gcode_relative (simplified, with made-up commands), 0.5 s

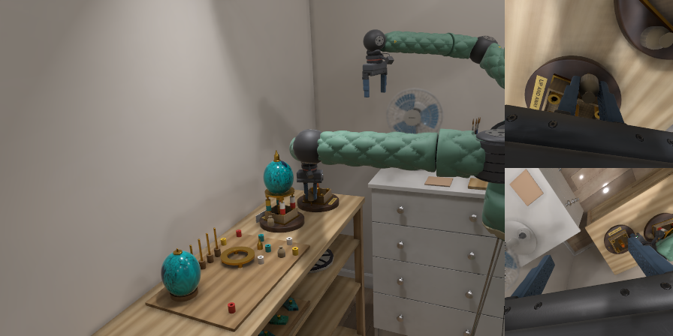R 726 -144 1329, 0 0 -100, 0 100 0, 110. L 922 73 887, 0 1 -100, 87 49 0, 27. Base. Camera -373 1497 1644, 73 -62 -30, -67 -74 -9

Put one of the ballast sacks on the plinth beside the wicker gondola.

T1 G91 G1 X0.5 Y-0.3 Z-0.3
T2 G91 G1 X0.8 Y1.8 Z-1.3 A0.0 B0.0 C0.0 S20.8
